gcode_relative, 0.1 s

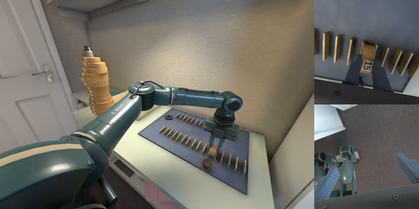R 301 -358 222, 0 0 -100, 0 -100 0, 110. L 530 121 56, -1 1 -100, 9 -100 -1, 21. Base. Head 42 26. Camera 98 62 429, 67 60 -44, 67 -74 0

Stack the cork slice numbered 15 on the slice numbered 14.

T2 G91 G1 X-0.8 Y2.2 Z14.0 A-0.3 B-0.3 C0.5 S15.9
